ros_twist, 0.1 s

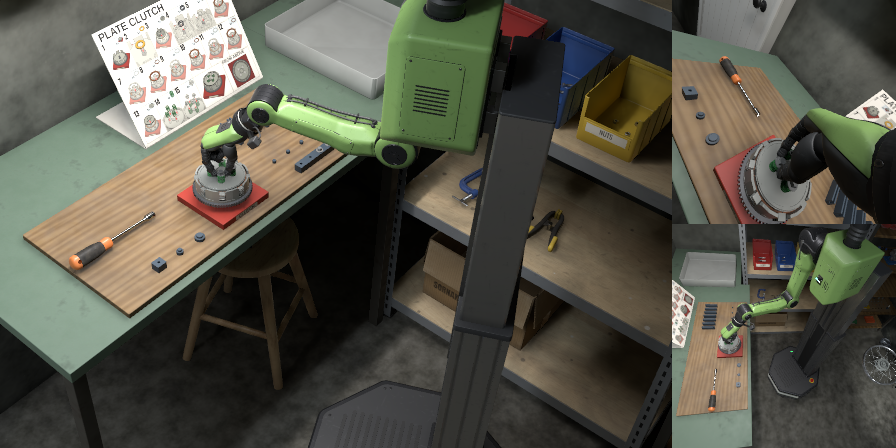R 512 -166 971, 0 -4 -100, 100 2 0, 4, tips 9 34 125, 19 61 126, 7 45 76, -10 41 68. Base. Camera -66 1321 2317, 15 -71 -69, -97 -24 4

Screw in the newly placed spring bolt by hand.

twist: {linear: {x: 0.000, y: 0.000, z: 0.000}, angular: {x: 0.00, y: 0.00, z: 0.00}}
gripper: {position: 0.000}
thumb: {thumb_x: 0.000, thumb_y: 0.000, thumb_z: 0.000}
index: {index_x: -0.010, index_y: 0.001, index_z: 0.002}
middle: {middle_x: 0.000, middle_y: 0.000, middle_z: 0.000}
ring: {ring_x: 0.000, ring_y: 0.000, ring_z: 0.000}
cmd_vel: {linear: {x: 0.000, y: 0.000}, angular: {z: 0.00}}
